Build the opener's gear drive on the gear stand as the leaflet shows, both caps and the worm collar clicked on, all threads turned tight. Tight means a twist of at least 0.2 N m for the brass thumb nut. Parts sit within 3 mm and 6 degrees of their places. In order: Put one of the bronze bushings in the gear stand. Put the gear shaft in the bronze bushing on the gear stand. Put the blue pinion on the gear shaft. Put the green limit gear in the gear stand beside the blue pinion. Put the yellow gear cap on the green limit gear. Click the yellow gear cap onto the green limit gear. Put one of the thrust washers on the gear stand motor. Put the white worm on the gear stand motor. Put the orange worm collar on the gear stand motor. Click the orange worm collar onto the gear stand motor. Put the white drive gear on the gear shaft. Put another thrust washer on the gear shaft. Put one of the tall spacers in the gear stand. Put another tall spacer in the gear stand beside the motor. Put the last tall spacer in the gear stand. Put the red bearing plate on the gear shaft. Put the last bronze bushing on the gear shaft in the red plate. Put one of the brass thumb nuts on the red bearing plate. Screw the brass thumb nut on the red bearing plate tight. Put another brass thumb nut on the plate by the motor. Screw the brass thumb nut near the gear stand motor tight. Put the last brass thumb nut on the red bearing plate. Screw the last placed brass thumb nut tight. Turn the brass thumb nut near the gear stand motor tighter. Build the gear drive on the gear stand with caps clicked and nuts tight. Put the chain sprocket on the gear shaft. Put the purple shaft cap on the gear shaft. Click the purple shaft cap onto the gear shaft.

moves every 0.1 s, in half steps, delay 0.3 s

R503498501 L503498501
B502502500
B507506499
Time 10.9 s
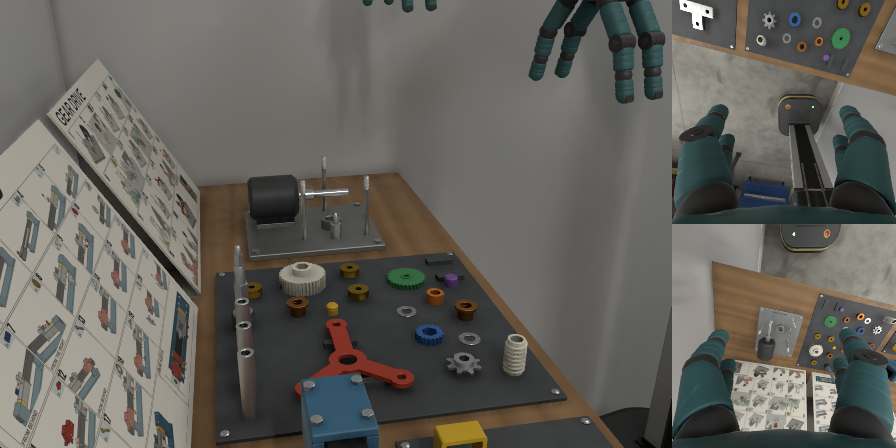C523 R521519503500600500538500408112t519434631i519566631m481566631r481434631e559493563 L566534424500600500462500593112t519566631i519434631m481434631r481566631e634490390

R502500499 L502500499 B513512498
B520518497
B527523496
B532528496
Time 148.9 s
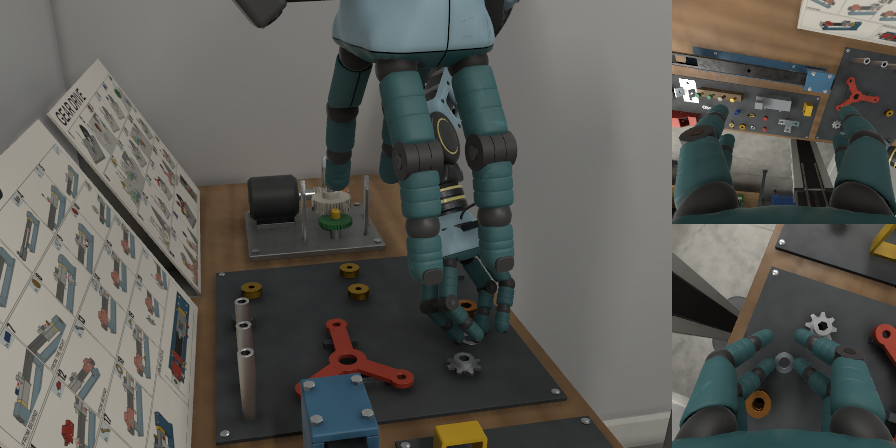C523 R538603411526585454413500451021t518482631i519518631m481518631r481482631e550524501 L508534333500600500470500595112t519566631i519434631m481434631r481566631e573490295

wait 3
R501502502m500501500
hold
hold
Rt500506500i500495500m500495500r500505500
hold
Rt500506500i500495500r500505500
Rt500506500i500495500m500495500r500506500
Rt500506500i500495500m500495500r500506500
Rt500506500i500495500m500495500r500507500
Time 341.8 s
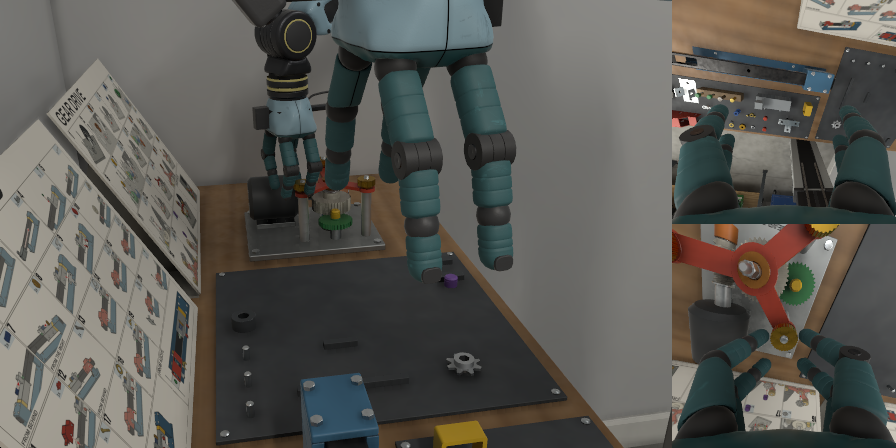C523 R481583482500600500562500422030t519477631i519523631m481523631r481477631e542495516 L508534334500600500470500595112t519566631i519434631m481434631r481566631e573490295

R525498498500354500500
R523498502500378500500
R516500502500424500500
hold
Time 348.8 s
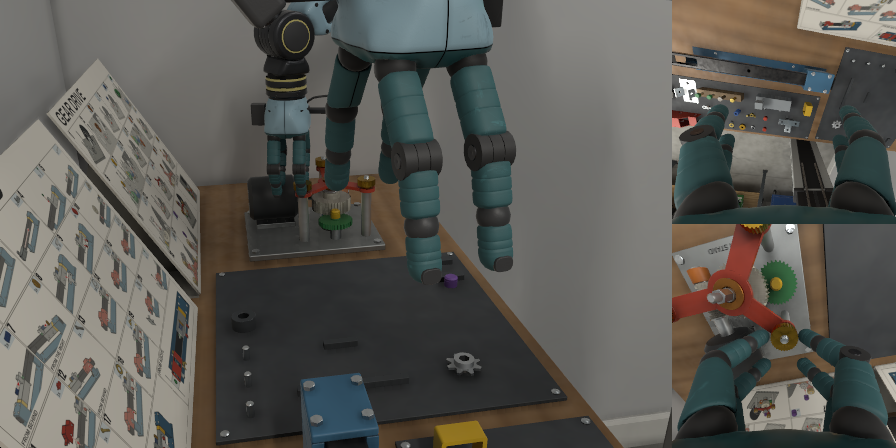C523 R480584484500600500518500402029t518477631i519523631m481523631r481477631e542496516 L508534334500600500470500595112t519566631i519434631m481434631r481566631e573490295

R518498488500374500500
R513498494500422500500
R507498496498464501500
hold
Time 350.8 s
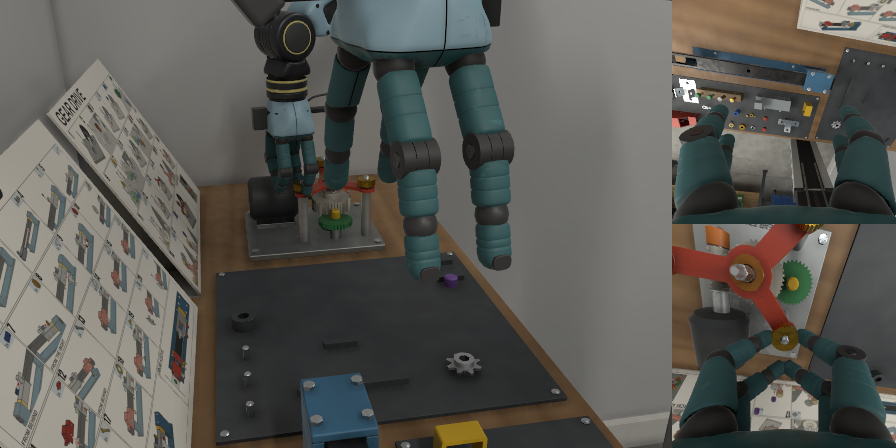C523 R480584484500600500515500401020t518483630i519519631m481505626r481495626e542495516 L508534334500600500470500595112t519566631i519434631m481434631r481566631e573490295

R521498517499646498500t503528486m500474482
R529498511499646498500t503526487i500461475m500475483r500525483
R539496500498646497500t503523489i500466479m500477485r500523485
R544496490499644498500t502516492i500473484m500480488r500519488
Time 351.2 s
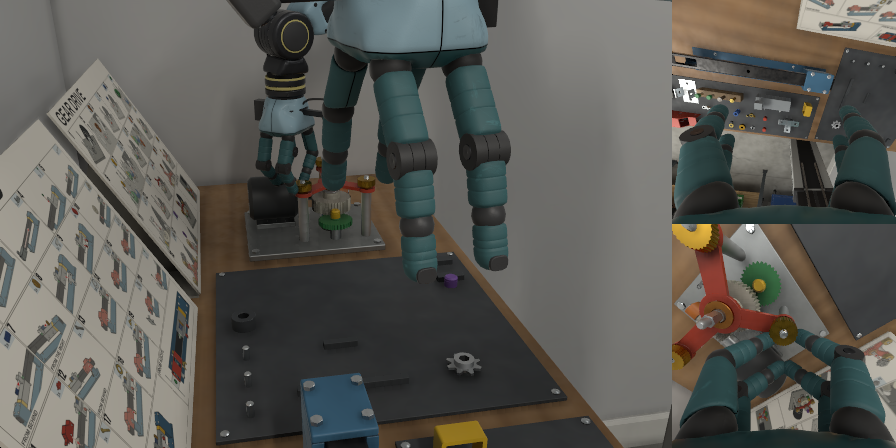C523 R479584489499600500436499423013t516486630i519515630m481505626r481495626e543494518 L507534334500600500470500595112t519566631i519434631m481434631r481566631e573490294

R543494478497644499500t502510496i500481490m500483491r500517491
R538494470497644499500t502505499i500487495m500488495r500512495
R531494464497644499500t502501500i500492497m500493498r500507498
R524496460497636499500t502499500i500495498m500496499r500503499
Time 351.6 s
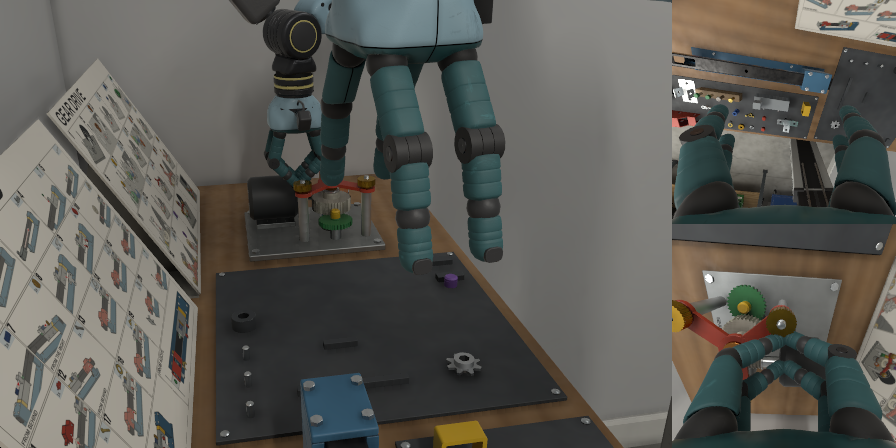C523 R484585493499600501400500497000t517495627i519506627m481505627r481495627e546491520 L508533335500600499470501595112t519566631i519434631m481434631r481566631e574490294

R513496462497598502500t502500500i500497499m500496499r500501500
R502498467t503499501i500499500m500496499r500496503
Rt502498502i500500501m500498500r500495504
Rt503498501i500501500m500496499r500494503
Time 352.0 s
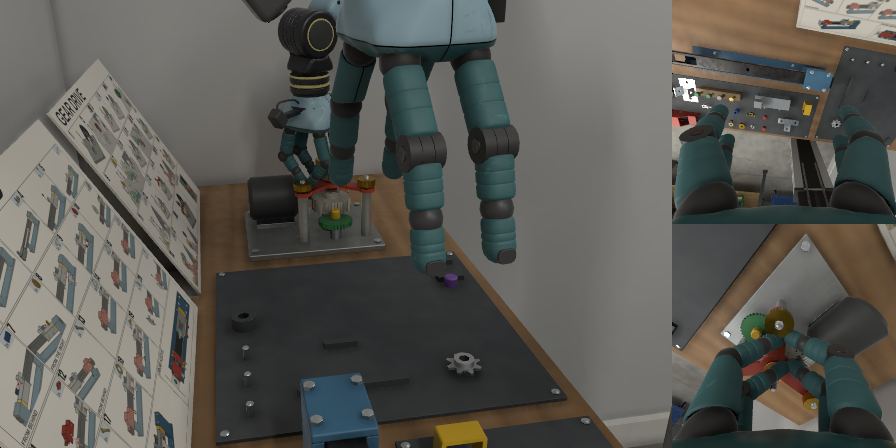C523 R490584491501600502426499567000t516493628i519508629m481509629r481498626e547491521 L509533335500600500470500595112t519566631i519434631m481434631r481566631e573490294

Ri500501500m500496499r500493503
Rt503499500m500496499
Rt501498500i500501500m500497499r500493503
Rt501495500i500503500m500503500r500490502
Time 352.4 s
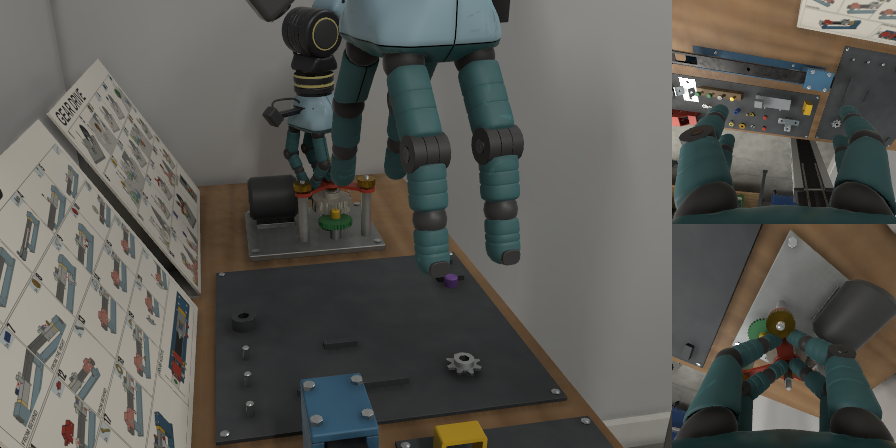C523 R490584490501600502432499573005t516490630i519511630m481514631r481496627e547490521 L509533334500600500470500595112t519566631i519434631m481434631r481566631e573490294

Rt501492500i500506500m500509501r500487502
Rt502492500i500506499m500512501r500487501
Rt502494499i500504499m500512501
Rt502496499m500507500
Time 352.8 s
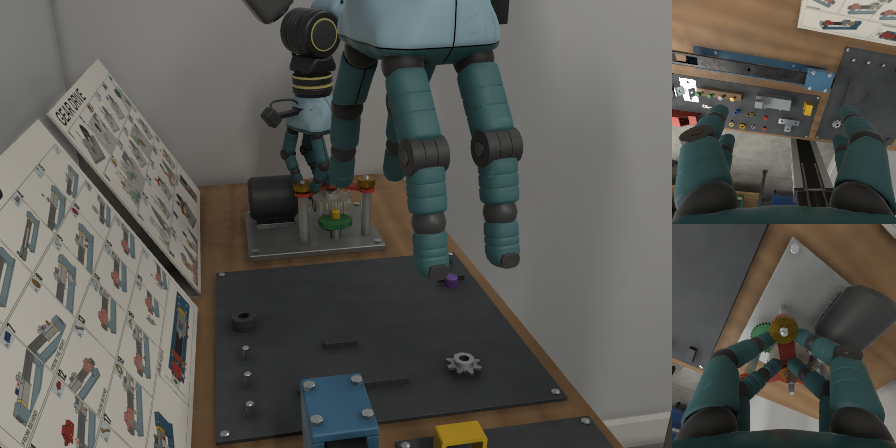C523 R489584488500600501432500573023t516481632i519520632m481514630r481486631e546491520 L508534333500600500469500595112t519566631i519434631m481434631r481566631e573490295

Rt501499500i500501500m500502500
hold
hold
hold
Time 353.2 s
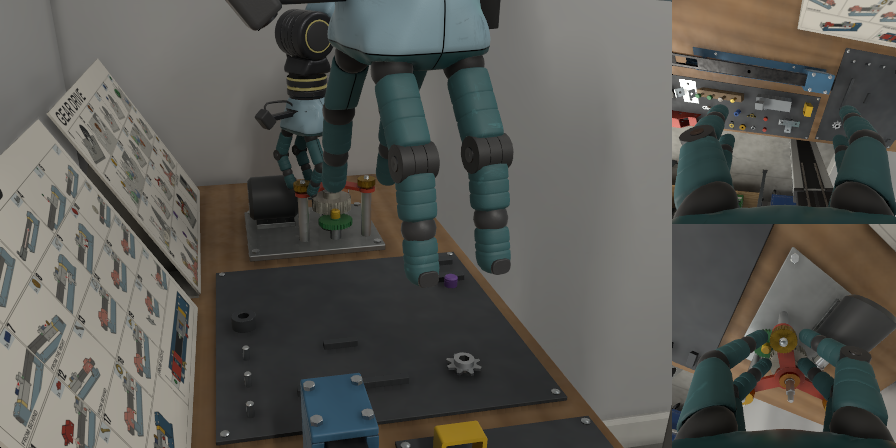C523 R488584488500600500432500573032t518476631i519524631m481524631r481477631e547491520 L508534334500600500469500595112t519566631i519434631m481434631r481566631e573490294

hold
hold
hold
hold
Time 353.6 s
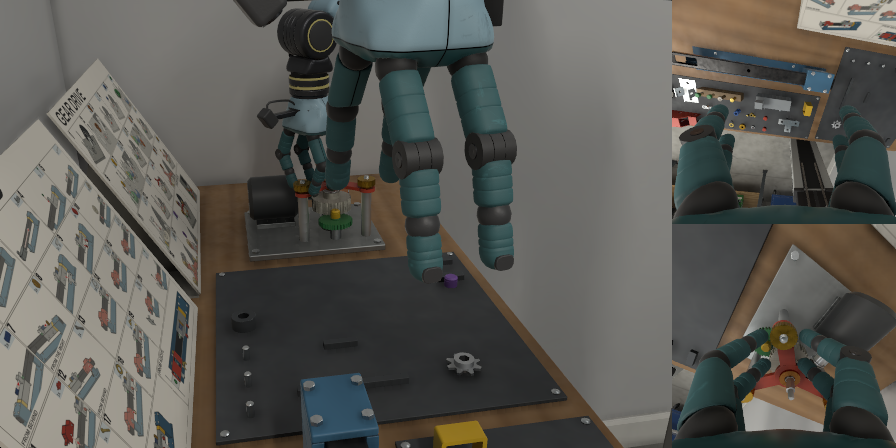C523 R488584488500600500432500573032t518476631i519524631m481524631r481477631e547491520 L508534334500600500469500595112t519566631i519434631m481434631r481566631e573490295

Rt500506500i500495500m500495500r500505500
hold
Rt500506500i500495500m500495500r500505500
Rt500501500i500499500m500495500r500505500
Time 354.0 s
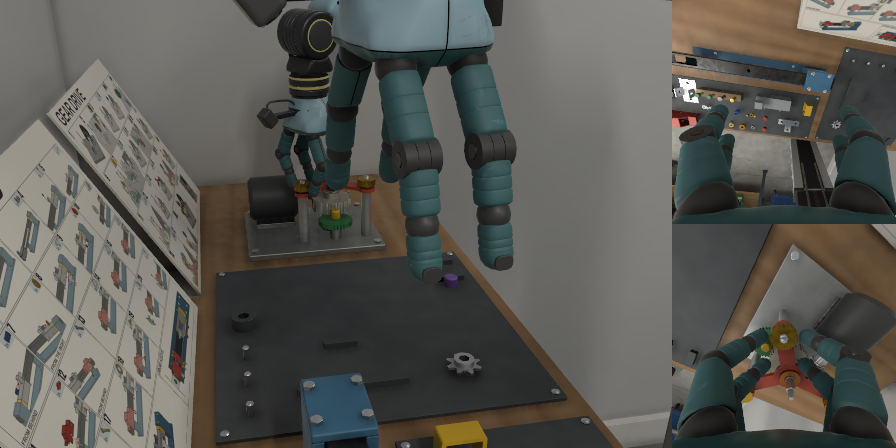C523 R488584488500600500432500573030t518477631i519523631m481523631r481477631e547491521 L508534334500600500470500595112t519566631i519434631m481434631r481566631e573490295

Rm500495500r500505500
Rt500513495i500481493m500483493r500516494
Rt500525488i500465481m500469482r500531482
Rt500532482i500456470m500461471r500538472
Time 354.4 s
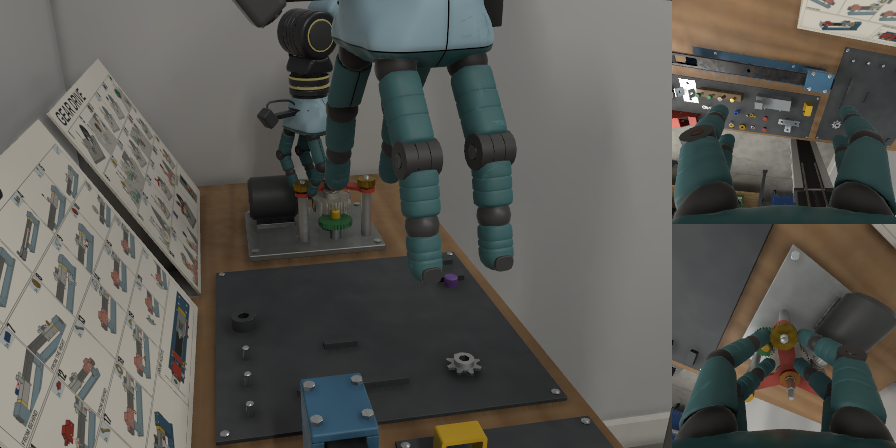C523 R488584488500600500432500573025t518480632i519521632m481517631r481484631e547491521 L508534334500600500470500595112t519566631i519434631m481434631r481566631e573490295

Ri500459473m500464474r500526480
Rt500531484i500462476m500465476r500514490
hold
hold
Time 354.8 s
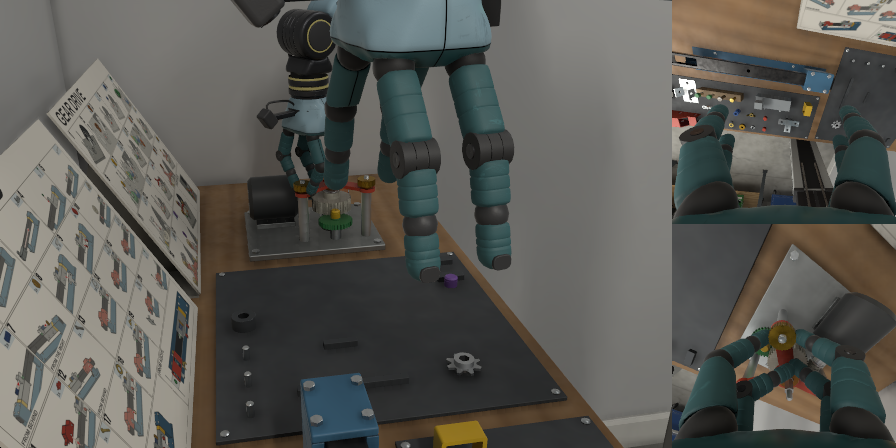C523 R488584488500600500431500572020t518481631i519517630m481512630r481505621e547491521 L508534334500600500470500595112t519566631i519434631m481434631r481566631e573490295

R506496494500518500500
R507496493500532500500
R507496493500530500500t501530485i500463477m500465476r500512491
hold
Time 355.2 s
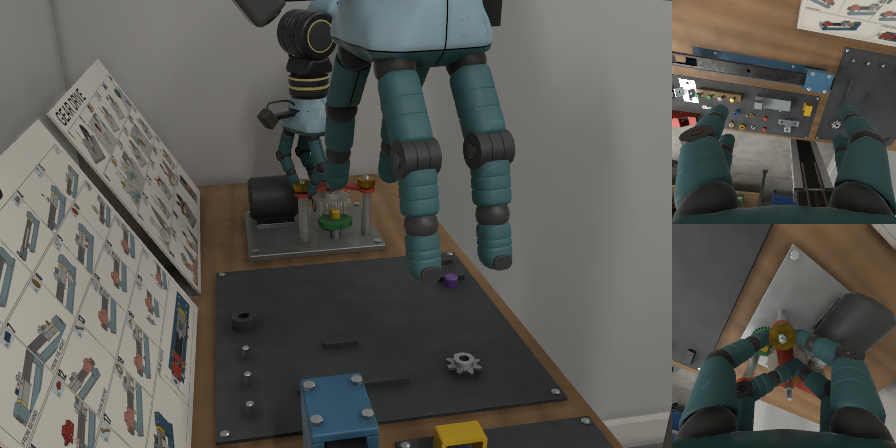C523 R488584488500600500432500574020t518481631i519517630m481513630r481505621e547491521 L508534334500600500470500595112t519566631i519434631m481434631r481566631e573490295

R507498496497512499500
Ri500465478m500462474r500508494
hold
hold
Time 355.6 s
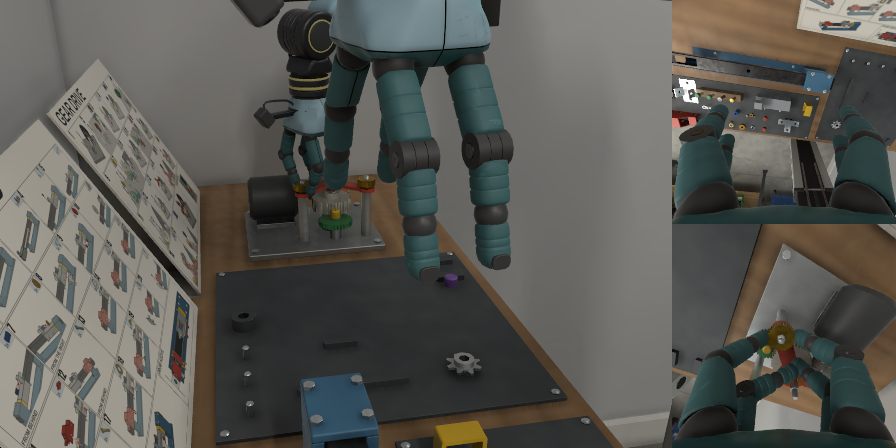C523 R488584488500600501440499580020t518480631i519516630m481516631r481509619e547491521 L508534334500600500470500595112t519566631i519434631m481434631r481566631e573490294

R507498493499522498500
R509498492499536498500
R509498492499534498500
Rt501532483m500459472
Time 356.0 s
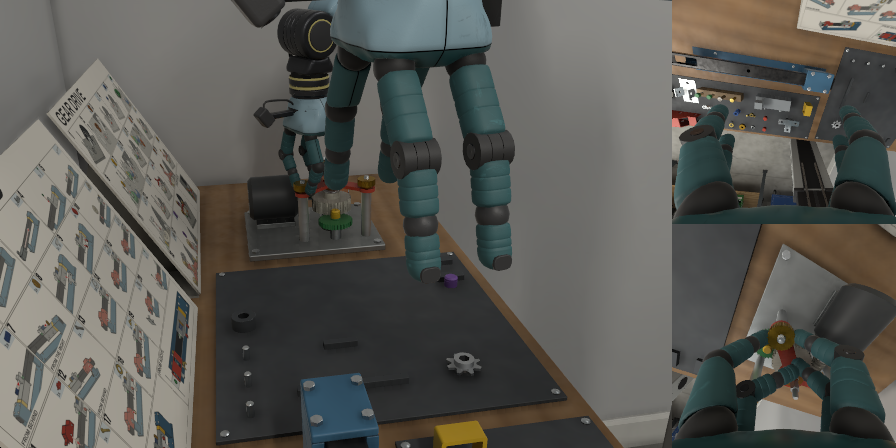C523 R488584488500600500442499581020t518480631i519516630m481517631r481509618e547491521 L508534334500600500470500595112t519566631i519434631m481434631r481566631e573490294

R510498493t501534482i500466478m500456470r500505497
Ri500465478m500455469r500505497
Rt501535481i499465477m500455467r500505496
hold
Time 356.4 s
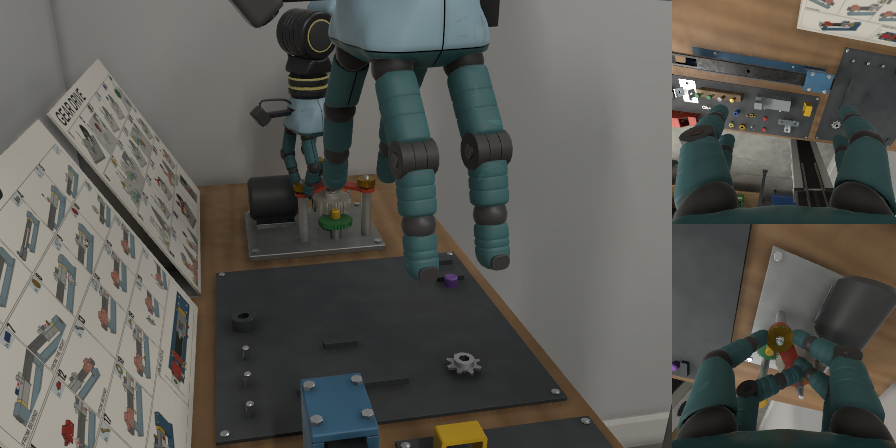C523 R488584487500600501451499587020t518478631i519514630m481520632r481513616e547491521 L507534334500600500470500595112t519566631i519434631m481434631r481566631e573490294

R510496493t501519493i500480491m500473488r500502498
R510494493t500500501i500501500m500500501r500500501
R510492493t500498500i500502500m500502500r500498501
Rt500495500i500503500m500504500r500496502
R508496497500506500500i500502499m500503499r500495501
Rt500498500i500501499r500494502
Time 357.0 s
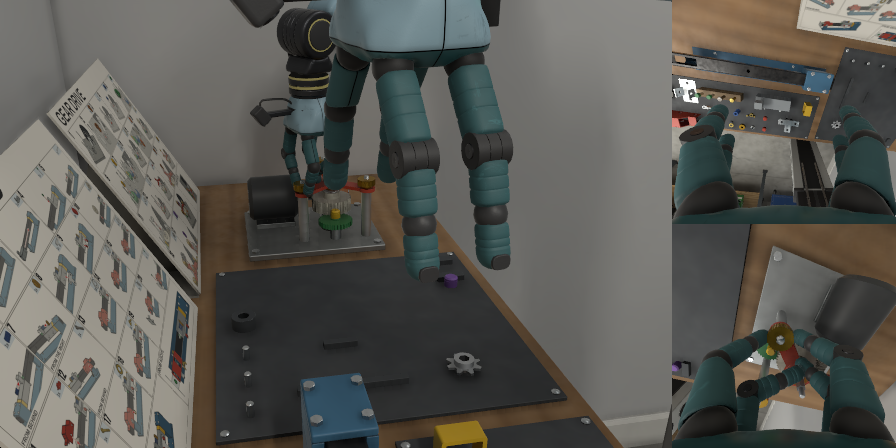C523 R489583487500600500453500588026t518477632i519519631m481523633r481512617e547491521 L508534334500600500470500595112t519566631i519434631m481434631r481566631e573490294

Rt500501500i500500499m500501500r500493503
Rr500495502
hold
Rt500501500m500499500
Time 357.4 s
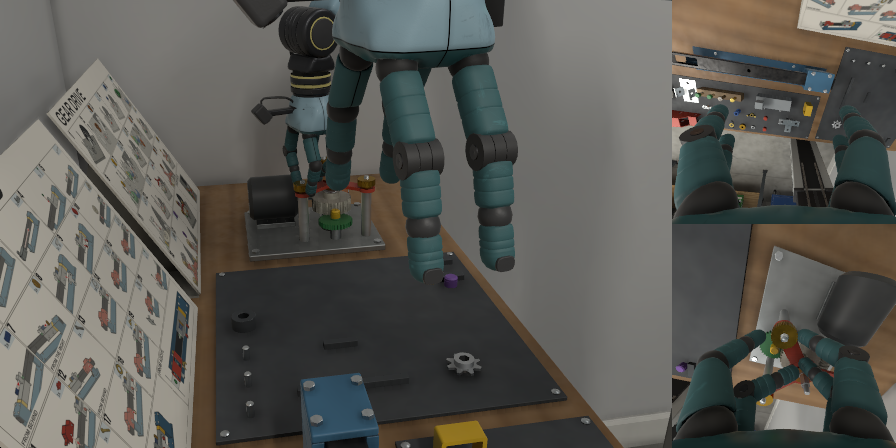C523 R489583487500600500454500589031t518474632i519521630m481525632r481507619e547491521 L508534334500600500469500595112t519566631i519434631m481434631r481566631e573490295

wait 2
R503498501500498500500t500499499i500503500m500501499r500483507
R503498501500496500500r500478509
R503498501500490500500i500504500r500476509
R501498502500480500500i500503501r500483506
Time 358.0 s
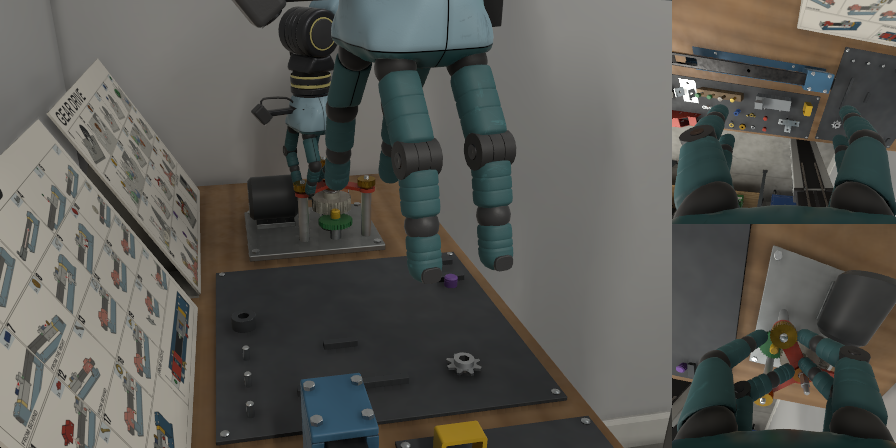C523 R489583487500600500454500589030t518476631i519522630m481525632r481502621e547491521 L508534334500600500470500595112t519566631i519434631m481434631r481566631e573490295

R498498504500462500500t501500500r500489503
R497498507500442500500r500494502
R491498508500414500500r500496501
R488498511498390501500
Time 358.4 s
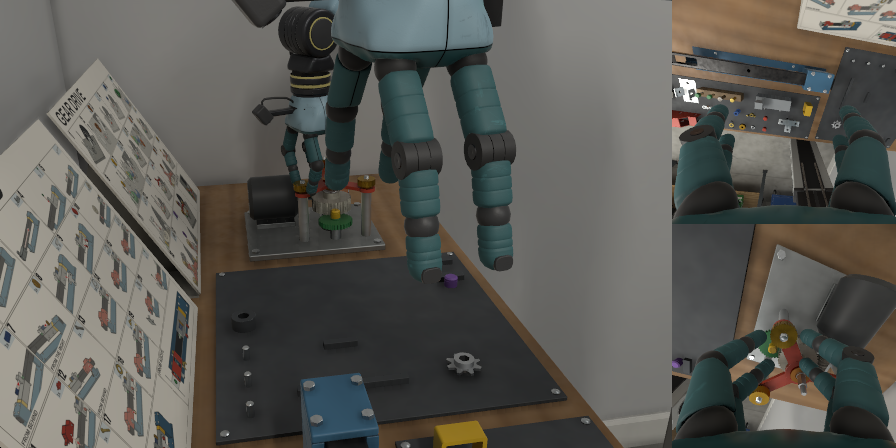C523 R489583487500600500442500581035t518475631i519526631m481526631r481478630e547491521 L508534334500600500470500595112t519566631i519434631m481434631r481566631e573490295

R484498508499374503500
R482498505499368503500
R481498501501366502500
R483496497501372502500e486508490
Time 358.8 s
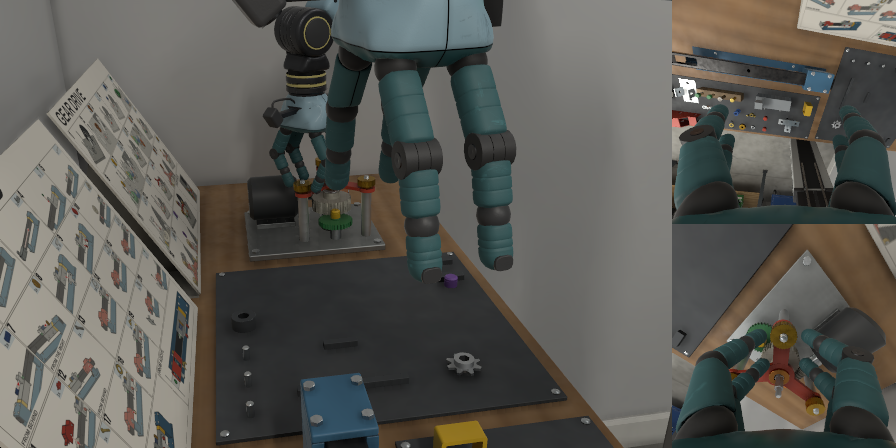C523 R487583489500600500409500541035t519475631i519526631m481526631r481475631e546491520 L508534334500600500470500595112t519566631i519434631m481434631r481566631e573490295

R489496498500408500500
R493496497500448500500
R499498498
hold
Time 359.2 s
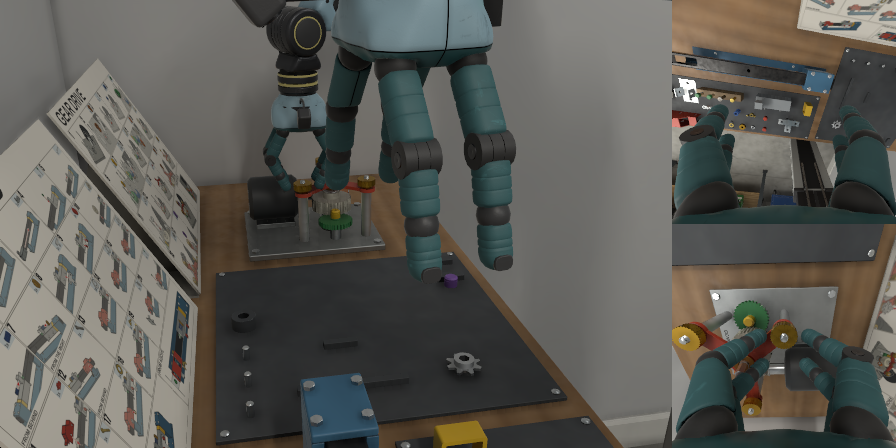C523 R484583489500600500404500471035t519475631i519526631m481526631r481475631e545492519 L508534334500600500470500595112t519566631i519434631m481434631r481566631e573490295

hold
hold
Rt500511500i500488500m500488500r500511500
Rt500503500i500493499m500493499r500506499
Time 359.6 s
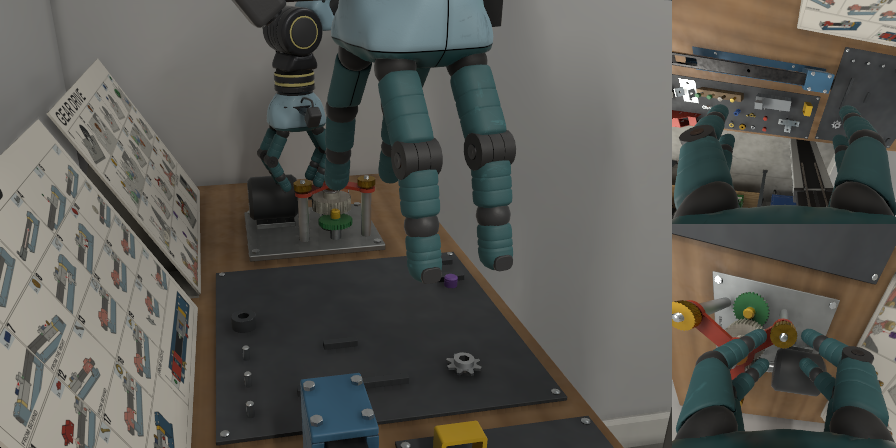C523 R483583489500600500407500462035t519475631i519526631m481526631r481475631e545492519 L508534334500600500470500595112t519566631i519434631m481434631r481566631e573490295

Rt500514495i500478492m500478492r500522492
Rt500499500i500499500m500495500r500505500
hold
Rt500504500i500492498m500499501r500501501
R504498499t500518493i500473487m500480489r500520489
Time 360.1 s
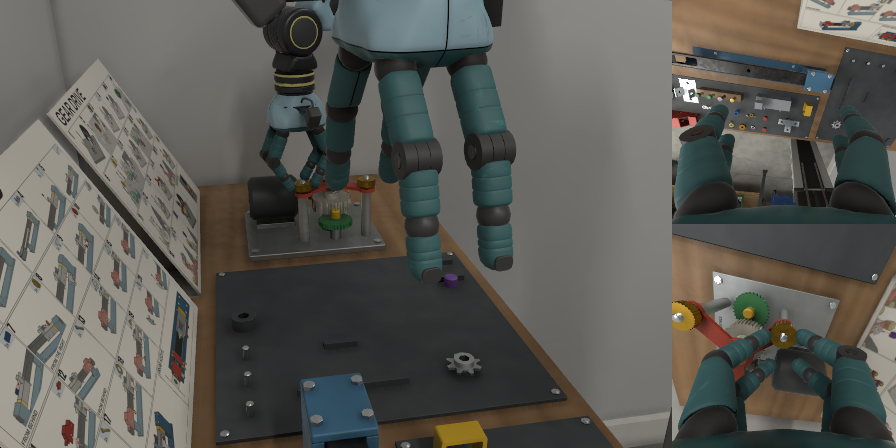C523 R483583489500600500407500462023t519480630i519519631m481510628r481490628e545493519 L508534334500600500470500595112t519566631i519434631m481434631r481566631e573490295

Rt500528486i500459474m500465476r500535476
Rt500529484i500456470m500466474r500533474
Rt499530484i500456469r500530477
Rm500470477
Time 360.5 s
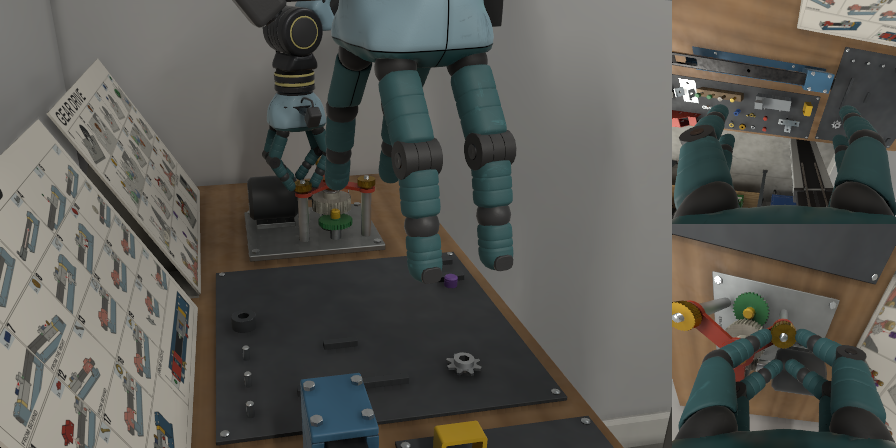C523 R483583489500600500407500463021t519482630i519518631m481505626r481495626e545492519 L508534334500600500470500595112t519566631i519434631m481434631r481566631e573490295

hold
Rt500529485
hold
R503498501500502500500
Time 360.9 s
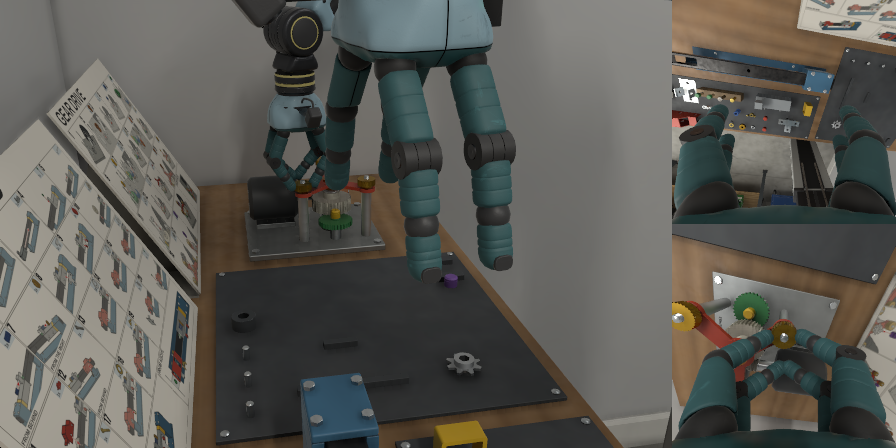C523 R483583489500600500407500463020t518482630i519518631m481505626r481495626e545492519 L508534334500600500470500595112t519566631i519434631m481434631r481566631e573490295

R504498499500516500500
R507498500500528500500
R507498500500526500500
hold
hold
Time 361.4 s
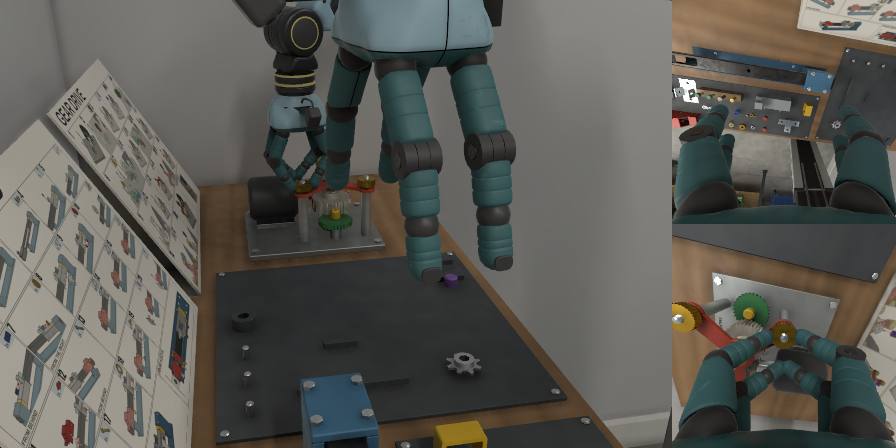C523 R483583489500600500406500467020t518482630i519518631m481505626r481495626e545492519 L508534334500600500470500595112t519566631i519434631m481434631r481566631e573490295

hold
hold
R504498499500516500500
R507498500500530500500
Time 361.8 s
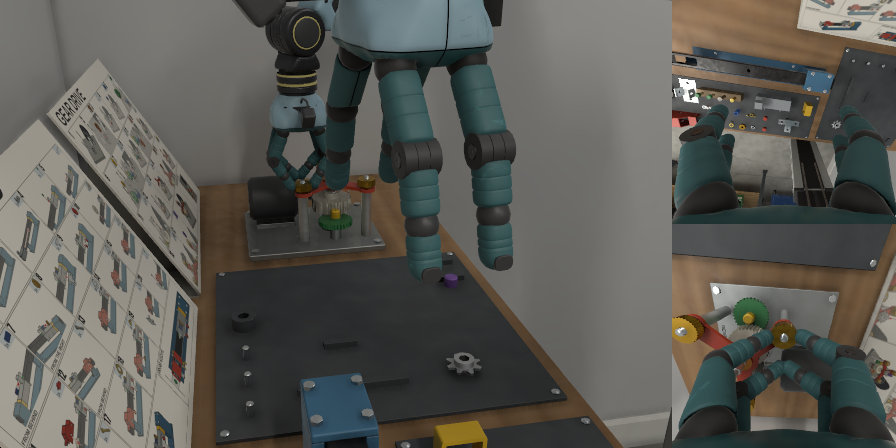C523 R484583489500600500403500476020t518482630i519518631m481505626r481495626e545492519 L508534334500600500470500595112t519566631i519434631m481434631r481566631e573490295

R507498500500528500500
hold
hold
hold
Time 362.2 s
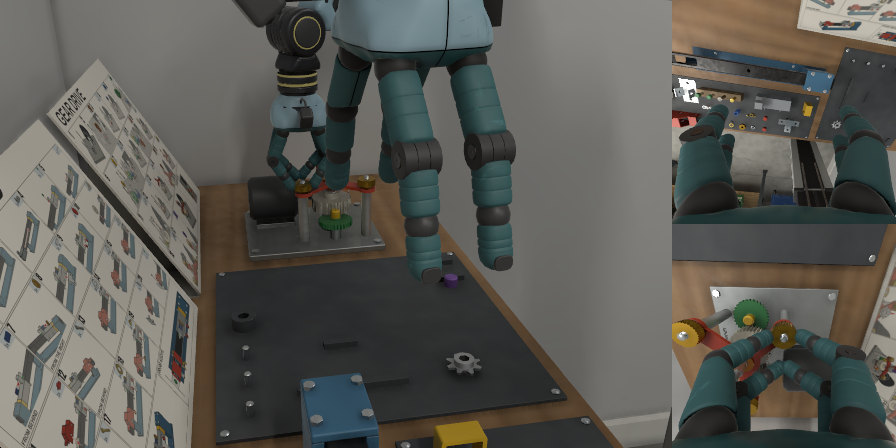C523 R484583489500600500401500485020t518482630i519518631m481505626r481495626e545492520 L508534334500600500470500595112t519566631i519434631m481434631r481566631e573490295

hold
R504496499500516500500
R507496500500530500500
R507498500500528500500
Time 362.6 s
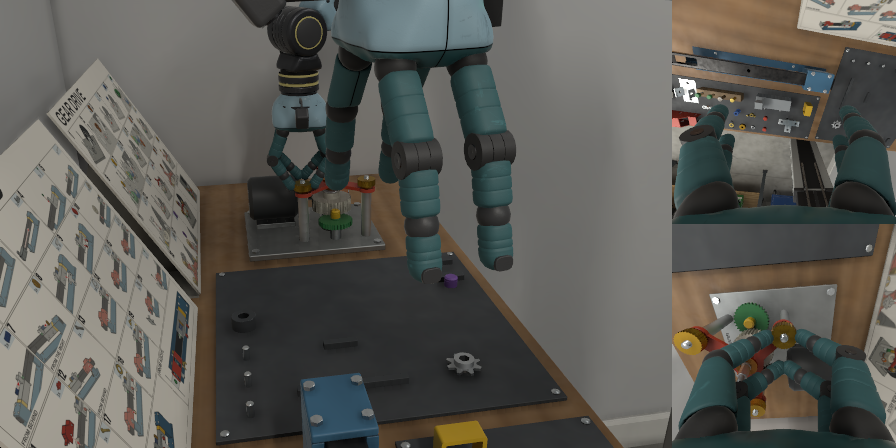C523 R484583489500600500401500489020t518482630i519518631m481505626r481495626e545492520 L508534334500600500470500595112t519566631i519434631m481434631r481566631e573490295

hold
hold
hold
Ri499455469
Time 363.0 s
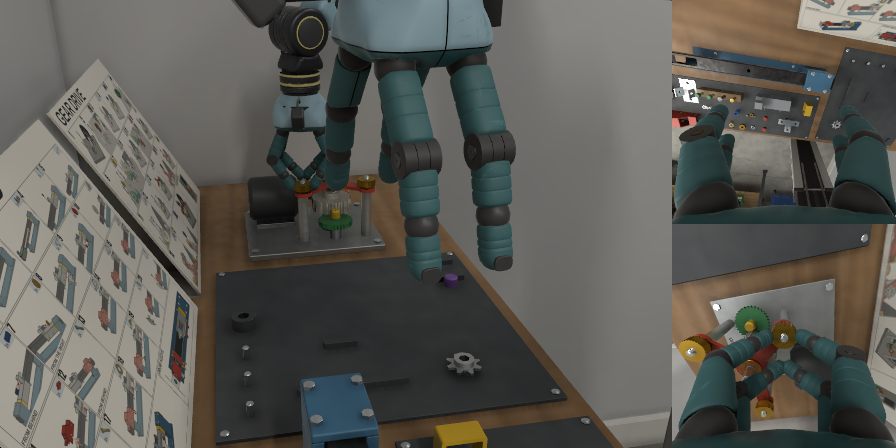C523 R485583489500600500400500502020t518482630i519518631m481505626r481495626e546491520 L508534334500600500470500595112t519566631i519434631m481434631r481566631e573490295

hold
R504498499500510500500i499455468
R506498498500524500500i499456468
R507498500500528500500i499456468
R506498498500522500500i499456469
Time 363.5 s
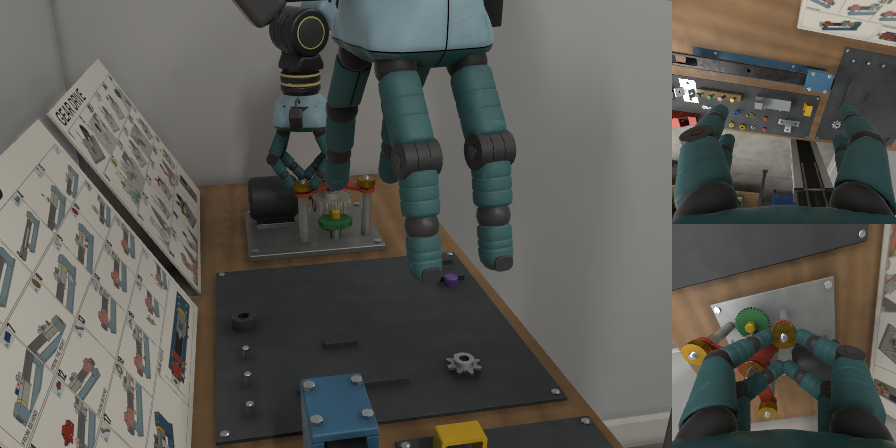C523 R485583489500600500400500505020t518482630i519518631m481505626r481495626e546491520 L508534334500600500470500595112t519566631i519434631m481434631r481566631e573490295

Ri499456469
Ri499456468
Ri499456468
Ri499456468
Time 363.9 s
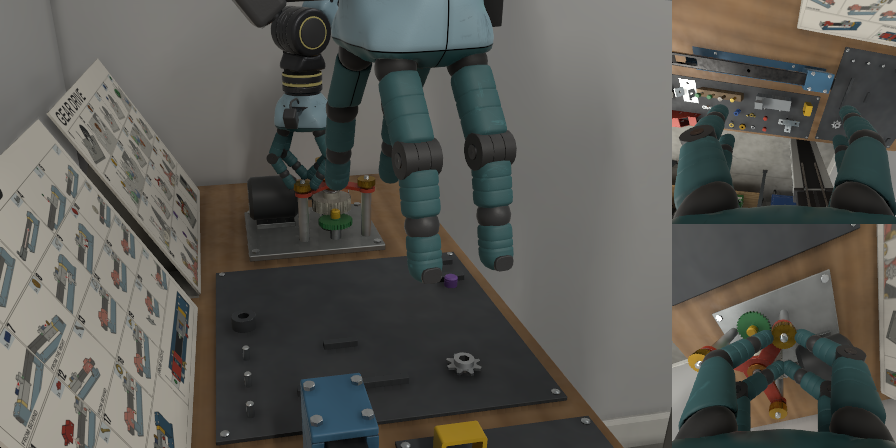C523 R486583489499600500401499517020t518482630i519518631m481505626r481495626e546491520 L508534334500600500470500595112t519566631i519434631m481434631r481566631e573490295

R503496501500502500500i498456468
R504496499500516500500i498456468
R506498498500528500500i498456468
R506498498500526500500i498456468
R504498499500516500500i498456468
Ri498456468
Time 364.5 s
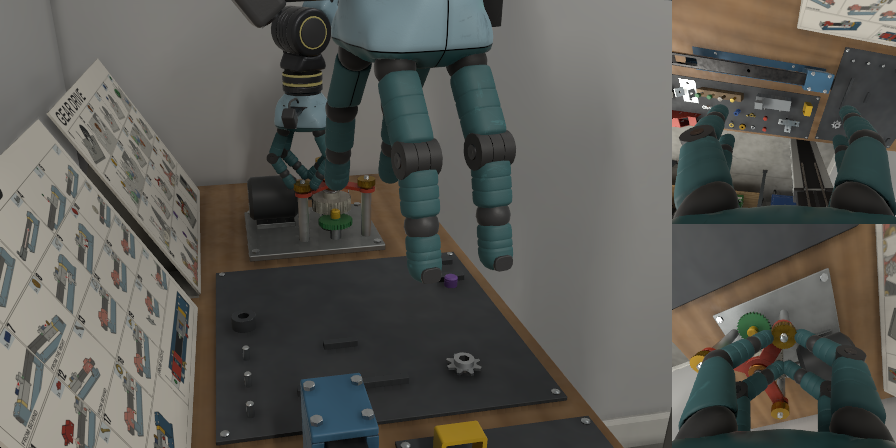C523 R486583489499600500402500522020t518482630i519518631m481505626r481495626e546491520 L508534334500600500470500595112t519566631i519434631m481434631r481566631e573490295

Ri498456468
Ri498456468
Ri498456468
R504498499500510500500i498456468
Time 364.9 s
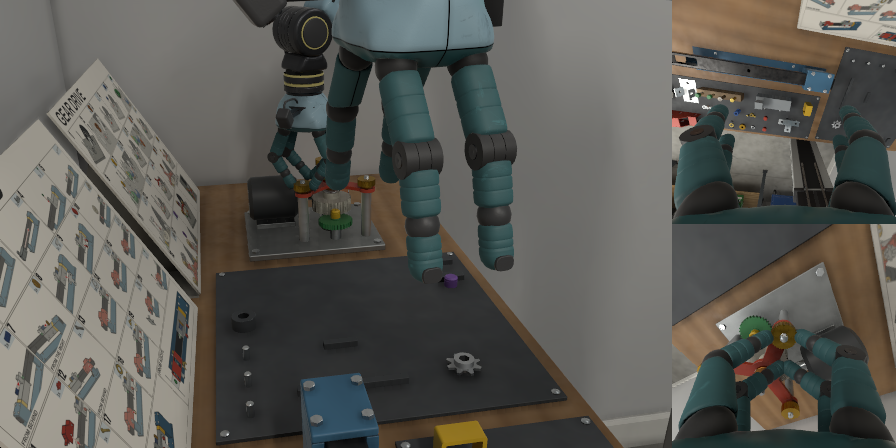C523 R486583489499600500405500530020t518482630i519518631m481505626r481495626e546491520 L508534334500600500470500595112t519566631i519434631m481434631r481566631e573490295

R506498498500524500500i498456468
R506498498500530500500i498456468
R506498498i498456468
R504498499500512500500i498456468
Ri498456468
